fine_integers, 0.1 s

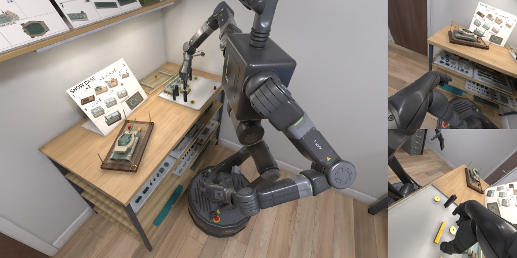R 192 -521 92, -7 5 -100, 47 89 1, 50, tips 15 3 124, 15 91 125, 6 44 74, -10 40 66, -22 39 60. L 153 257 55, -21 -72 -66, -97 9 21, 96, tips 15 12 123, 21 -106 124, 4 -106 125, -13 -107 122, -28 -104 102. Base. Camera 304 679 804, -9 -71 -70, -99 12 1
19239,-52099,9212,-7322,-29694,-481,4959,1518,256,12428,1519,9063,12519,591,4368,7425,-1014,4050,6630,-2157,3936,5974,15266,25723,5479,16591,-16560,5137,9600,1505,1199,12309,2110,-10566,12424,400,-10619,12530,-1254,-10691,12154,-2813,-10437,10222,0,0,0

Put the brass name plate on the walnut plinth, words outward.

19293,-52055,5113,-7339,-29706,-385,4956,1511,240,12425,1523,9034,12512,591,4364,7356,-1016,4052,6636,-2084,3937,5921,15284,25715,5478,16584,-16551,5134,9600,1502,1195,12310,2112,-10563,12424,400,-10617,12531,-1257,-10692,12153,-2815,-10435,10223,-17,-8,2
